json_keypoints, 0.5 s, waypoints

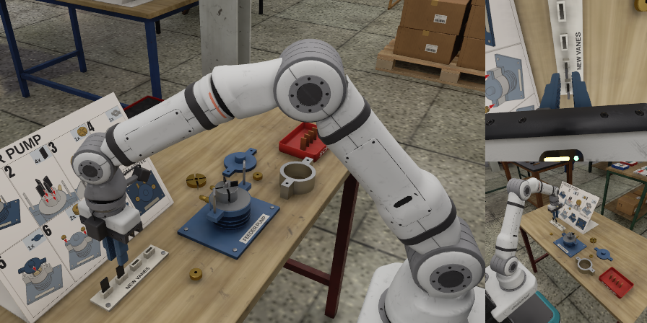R 618 197 74, 0 0 -100, -100 9 0, 16. Camera 113 694 725, 36 -76 -55, -90 -44 0
{"arm": {"points": [617.5, 197.8, 193.6, 635.5, 195.9, 73.7, 599.9, 199.0, 73.6]}}

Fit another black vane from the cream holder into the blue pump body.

{"arm": {"points": [617.9, 197.0, 167.2, 635.3, 195.4, 47.2, 599.7, 198.6, 47.3]}}
